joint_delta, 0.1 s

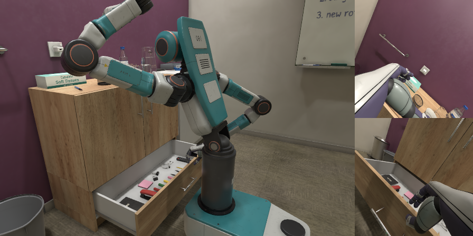R joints -39 32 -9 122 60 -3 -40, 226 -157 317, 16 28 -95, 91 33 26, 24, tips 15 28 121, 24 67 123, 6 68 123, -9 31 79, -18 32 71. L joints 149 57 -45 128 83 -102 142, 452 157 1117, 65 -71 -28, -73 -68 4, 93, tips 15 10 122, 21 -103 119, 4 -105 123, -13 -106 119, -28 -101 98. Torso joints 44. Camera -312 903 993, 49 -81 -31, -86 -51 -1

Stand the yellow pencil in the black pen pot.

R500500499500500501500513t500485503i498518500m499488493r500500499l500500501
